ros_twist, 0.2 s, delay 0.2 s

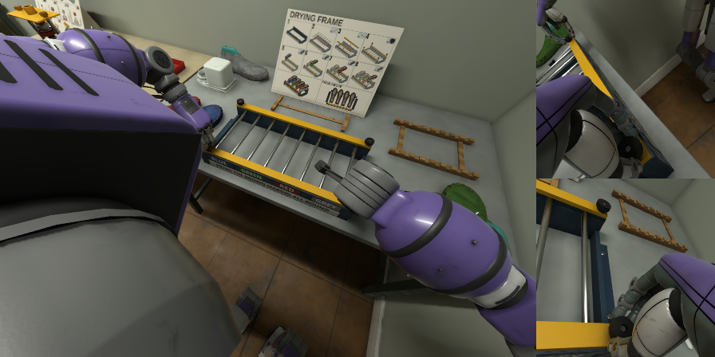R 434 17 90, 1 1 -100, 97 -25 1, 19, tips 15 28 124, 24 62 126, 7 63 125, -10 42 56. L 314 474 90, 0 0 -100, -9 100 0, 19, tips 15 -30 124, 24 -64 126, 6 -63 126, -10 -42 56. Base. Head 40 57. Camera 124 45 541, 41 35 -84, 65 -76 0

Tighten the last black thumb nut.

right_twist: {linear: {x: 0.001, y: 0.002, z: 0.001}, angular: {x: -0.02, y: 0.00, z: 1.68}}
right_gripper: {position: 0.024}
right_thumb: {thumb_x: 0.000, thumb_y: -0.014, thumb_z: -0.001}
right_index: {index_x: 0.001, index_y: 0.010, index_z: -0.002}
right_middle: {middle_x: 0.000, middle_y: 0.014, middle_z: 0.000}
right_ring: {ring_x: 0.000, ring_y: 0.000, ring_z: 0.000}
left_twist: {linear: {x: 0.001, y: 0.000, z: -0.004}, angular: {x: 0.02, y: 0.02, z: 1.55}}
left_gripper: {position: 0.023}
left_thumb: {thumb_x: -0.001, thumb_y: 0.009, thumb_z: 0.001}
left_index: {index_x: 0.000, index_y: -0.010, index_z: -0.002}
left_middle: {middle_x: 0.000, middle_y: -0.011, middle_z: 0.000}
left_ring: {ring_x: 0.000, ring_y: 0.000, ring_z: 0.000}
cmd_vel: {linear: {x: 0.000, y: 0.000}, angular: {z: 0.00}}
head: {pan: 0.00, tilt: 0.00}
